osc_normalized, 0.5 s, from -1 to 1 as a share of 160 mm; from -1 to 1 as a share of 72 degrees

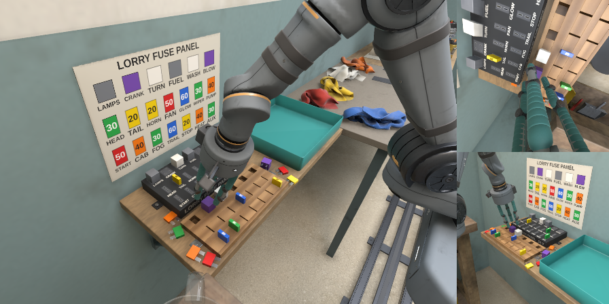R 575 208 75, 30 1 -95, -45 -88 -15, 41. Base. Camera 265 519 542, 50 -62 -61, -76 -65 3

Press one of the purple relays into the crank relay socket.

[0.002, 0.001, -0.186, 0.010, -0.002, -0.007, 0.61, 0.000, 0.000, 0.000]
